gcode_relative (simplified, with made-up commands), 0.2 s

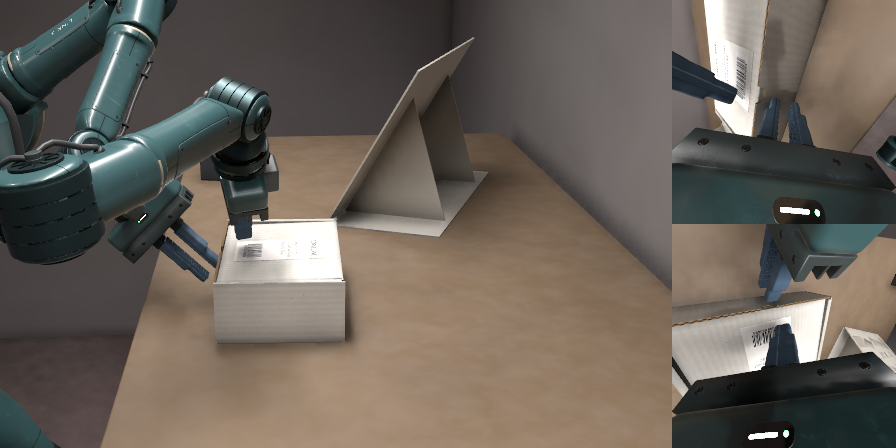R 448 -55 105, -1 52 -85, -20 83 51, 0. L 397 -45 51, 71 0 -70, -70 0 -71, 14. Base. Camera 502 -1249 500, 5 95 -31, 100 -6 0

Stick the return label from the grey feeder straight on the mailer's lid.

T1 G91 G1 X-0.2 Y-15.0 Z16.0
T2 G91 G1 X-3.1 Y4.2 Z17.3 A0.0 B0.0 C0.0 S14.3
